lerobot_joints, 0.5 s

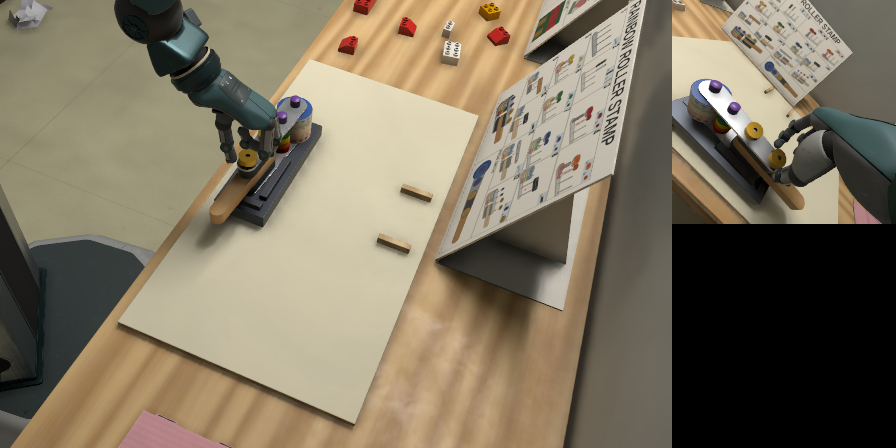R joints 29 70 129 -56 0, 383 -162 106, 0 0 -100, 87 -49 0, 14, tips 5 27 125, 25 67 125, 7 45 70. Torso joints 858. Base. Camera 289 -805 763, 22 59 -78, 97 -24 10
{"j1.pos": 29.1, "j2.pos": 70.1, "j3.pos": 129.4, "j4.pos": -56.3, "j5.pos": 0.2, "grip.pos": 15, "thumb_x.pos": 5.3, "thumb_y.pos": 26.5, "thumb_z.pos": 124.8, "index_x.pos": 24.8, "index_y.pos": 66.8, "index_z.pos": 125.3, "middle_x.pos": 6.9, "middle_y.pos": 44.7, "middle_z.pos": 69.8, "t1.pos": 858.1, "forward.pos": 0.0, "left.pos": 0.0, "turn_left.pos": 0.0}

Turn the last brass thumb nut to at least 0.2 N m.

{"j1.pos": 29.1, "j2.pos": 70.1, "j3.pos": 129.4, "j4.pos": -56.3, "j5.pos": 0.2, "grip.pos": 0, "thumb_x.pos": 9.6, "thumb_y.pos": 43.4, "thumb_z.pos": 124.2, "index_x.pos": 24.0, "index_y.pos": 49.5, "index_z.pos": 122.4, "middle_x.pos": 6.9, "middle_y.pos": 44.6, "middle_z.pos": 69.8, "t1.pos": 858.2, "forward.pos": 0.0, "left.pos": 0.0, "turn_left.pos": 0.0}
